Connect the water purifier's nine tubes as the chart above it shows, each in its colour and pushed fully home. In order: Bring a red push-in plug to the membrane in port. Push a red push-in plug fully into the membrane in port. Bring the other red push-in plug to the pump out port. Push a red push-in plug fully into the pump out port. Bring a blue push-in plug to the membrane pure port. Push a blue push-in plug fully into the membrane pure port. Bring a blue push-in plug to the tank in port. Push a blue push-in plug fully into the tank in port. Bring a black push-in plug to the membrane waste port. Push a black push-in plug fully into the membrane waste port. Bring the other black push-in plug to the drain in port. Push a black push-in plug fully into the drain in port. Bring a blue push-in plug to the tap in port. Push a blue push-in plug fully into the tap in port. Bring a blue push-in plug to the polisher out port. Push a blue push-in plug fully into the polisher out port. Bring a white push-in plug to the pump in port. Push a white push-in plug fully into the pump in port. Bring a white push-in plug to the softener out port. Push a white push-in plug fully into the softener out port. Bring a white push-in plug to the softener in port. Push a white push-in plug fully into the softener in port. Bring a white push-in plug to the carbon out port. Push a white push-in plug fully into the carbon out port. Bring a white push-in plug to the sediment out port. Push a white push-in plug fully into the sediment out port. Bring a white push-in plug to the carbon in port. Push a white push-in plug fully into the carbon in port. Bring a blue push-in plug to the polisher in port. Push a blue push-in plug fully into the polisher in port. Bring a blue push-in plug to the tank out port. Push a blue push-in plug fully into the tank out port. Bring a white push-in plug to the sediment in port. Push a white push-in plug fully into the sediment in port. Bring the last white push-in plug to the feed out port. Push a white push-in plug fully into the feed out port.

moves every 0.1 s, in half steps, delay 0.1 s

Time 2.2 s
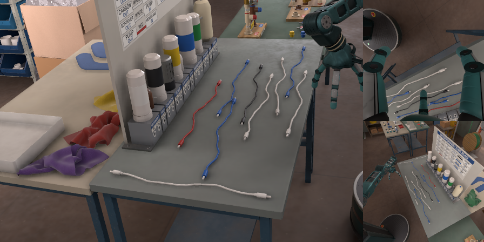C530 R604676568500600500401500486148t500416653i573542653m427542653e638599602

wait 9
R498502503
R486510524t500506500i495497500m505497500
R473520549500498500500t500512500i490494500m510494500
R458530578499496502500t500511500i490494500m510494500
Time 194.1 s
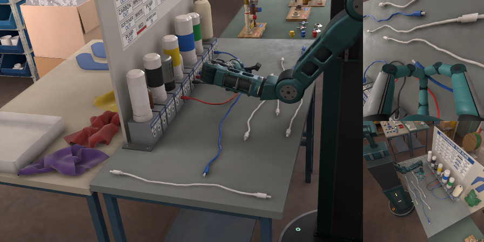C530 R540701633538582543446557438003t500494632i510506637m490506636e571672576

R501548505500480500500m503498498
R502548504500484500500t500498502i497498498
R501538503500490500500t500498502m502499499
R500532500
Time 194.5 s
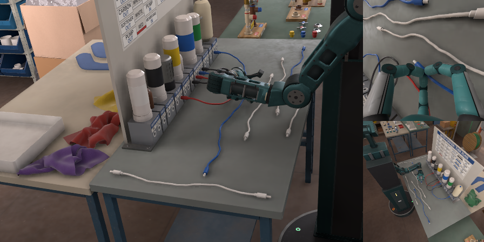C530 R540710634532582547455557432005t500492634i510506637m489506637e576676574

R500526500i498499499
R500516500
R500508500
Rt500498502
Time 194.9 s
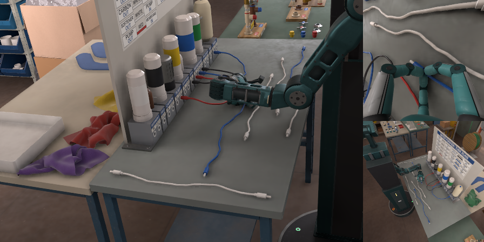C530 R540714634531582548456557431005t500491634i510506637m490506637e577676573

hold
R497500501500500500500
hold
hold
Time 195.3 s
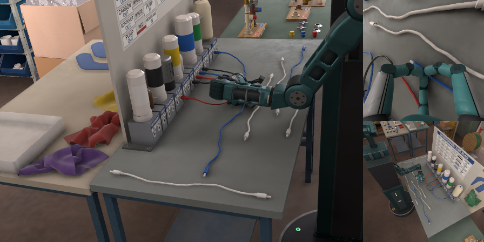C530 R540714634531582548455557431005t500491634i510506637m490506637e577676573

hold
hold
R500500500
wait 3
Ri499499499m501500499
Rt500495501i502501499m498501499
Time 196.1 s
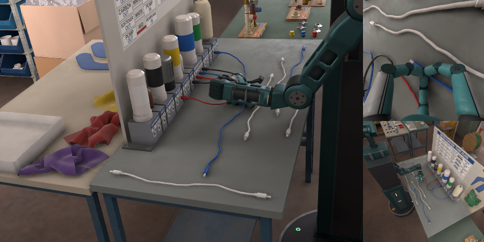C530 R540714634531582548456557431005t500490635i510506637m490506637e577676573

Rt500491501i506503499m494503499
Rt500490502i508504500m493504500
Rt500494501i507504500
Ri505503500m495503501
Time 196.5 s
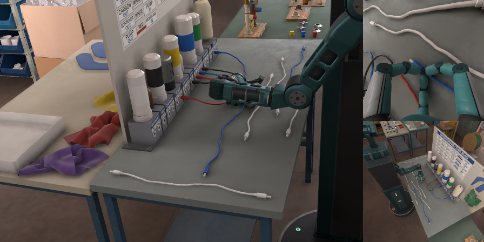C530 R540714634531582548456557431016t500483636i513508636m486508636e577676573

Ri504502501
Ri503502501m497502501
hold
hold
hold
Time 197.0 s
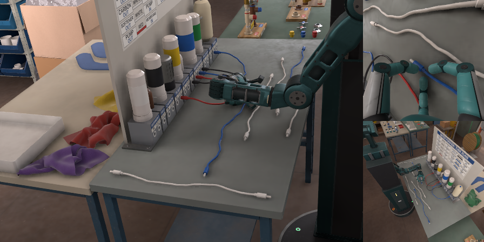C530 R540714635531582548455557431024t500480637i518510636m482510636e577676573

hold
R503486499
R503470502500498500500
R508474514500490500500i499500500m501500500
R515490525500484500500
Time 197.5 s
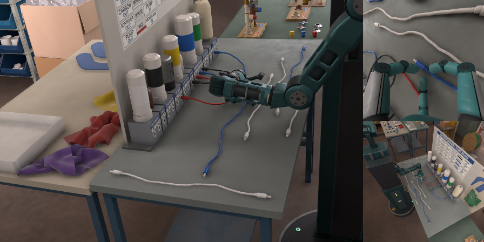C530 R540710635530582548456557430026t500480637i519511637m481511637e577677573

R514510523500486500500
R506522513500492500500i499499500
R501528505
R501524503
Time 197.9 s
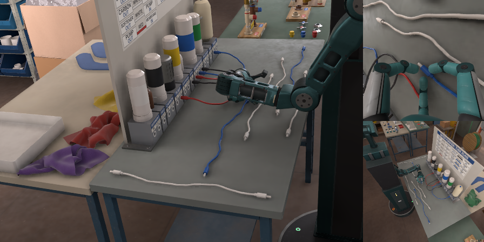C530 R542713639526582550463557427024t500480637i518510637m482510637e582679573

R500516500
hold
hold
Rt500503499i498499500m502499500
